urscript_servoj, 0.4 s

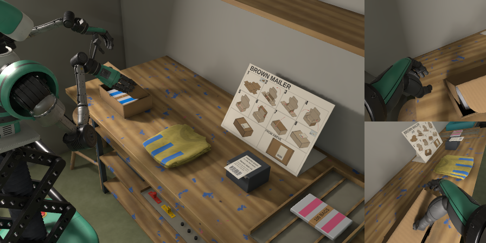R joints 32 6 -41 120 -30 -112 123, 511 -74 175, 71 25 -65, 20 -97 -15, 96, tips 14 -16 120, 21 110 122, 4 111 123, -13 111 119, -27 104 102. L joints 64 53 -47 105 58 -62 46, 595 164 211, 13 -34 -93, -99 6 -16, 31, tips 15 -24 124, 21 -69 125, 4 -69 126, -13 -70 121, -28 -72 109. Torso joints 246. Base. Camera -389 -1398 1060, 56 59 -58, 72 -69 0
servoj([0.5511, 0.1035, -0.7211, 2.0959, -0.5270, -1.9497, 2.1409]) # right
rq_move(0) # right
set_thumb([0.014, -0.016, 0.120]) # right
set_index([0.021, 0.110, 0.122]) # right
set_middle([0.004, 0.111, 0.123]) # right
set_ring([-0.013, 0.111, 0.119]) # right
set_little([-0.027, 0.104, 0.102]) # right
servoj([1.1089, 0.9215, -0.8287, 1.8399, 1.0074, -1.0735, 0.8013]) # left
rq_move(174) # left
set_thumb([0.015, -0.024, 0.124]) # left
set_index([0.021, -0.069, 0.125]) # left
set_middle([0.004, -0.069, 0.126]) # left
set_ring([-0.013, -0.070, 0.121]) # left
set_little([-0.028, -0.072, 0.109]) # left
set_torso([0.246])
set_base([0.000, 0.000, 0.0000])

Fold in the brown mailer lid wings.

servoj([0.5515, 0.1042, -0.7219, 2.0942, -0.5274, -1.9484, 2.1409]) # right
set_thumb([0.014, -0.015, 0.121]) # right
set_little([-0.028, 0.107, 0.100]) # right
servoj([1.3032, 0.5582, -1.0065, 1.4714, 1.0545, -1.1430, 0.2439]) # left
rq_move(172) # left
set_base([0.000, 0.000, -0.0001])
